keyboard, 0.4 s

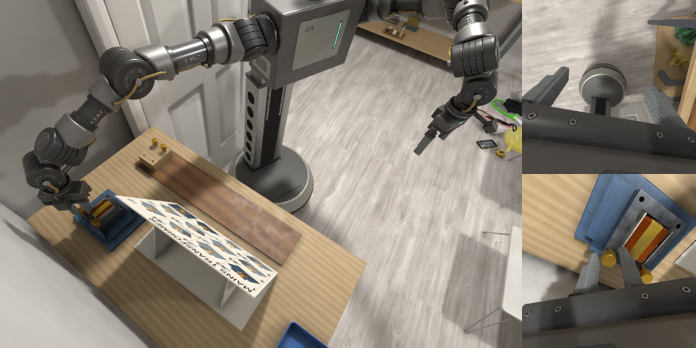R -491 805 405, 0 100 0, 99 0 13, 30. L 559 622 572, 0 100 0, -84 0 -55, 110. Base. Camera 901, 5 82 57, 100 -7 0

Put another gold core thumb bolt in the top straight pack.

R> d14 r18 w20 q9
